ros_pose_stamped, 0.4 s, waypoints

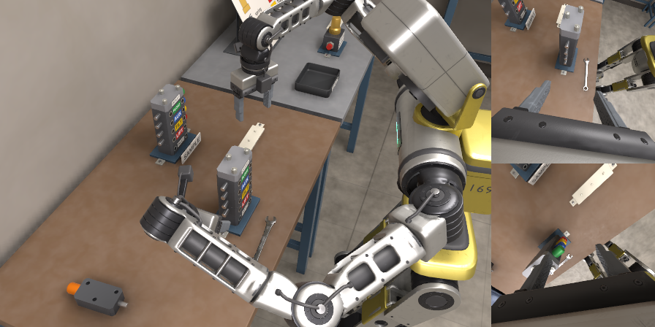R 451 -96 1118, 1 0 -100, -64 -77 0, 79. L 489 244 1081, -14 -65 -75, -98 22 0, 79. Base. Camera 289 853 1856, 14 -71 -69, -98 -19 0
right_pose: {position: {x: 0.4515, y: -0.0965, z: 1.1178}, orientation: {x: -0.940, y: 0.340, z: -0.005, w: 0.000}}
right_gripper: {position: 0.0794}
left_pose: {position: {x: 0.4890, y: 0.2440, z: 1.0807}, orientation: {x: 0.585, y: -0.728, z: 0.224, w: 0.278}}
left_gripper: {position: 0.0789}
base: {forward: 0.0000, left: 0.0000, turn_left: 0.000}

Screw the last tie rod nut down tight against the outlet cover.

right_pose: {position: {x: 0.4521, y: -0.1548, z: 1.1320}, orientation: {x: -0.999, y: 0.049, z: -0.001, w: 0.000}}
base: {forward: 0.0001, left: 0.0000, turn_left: 0.000}
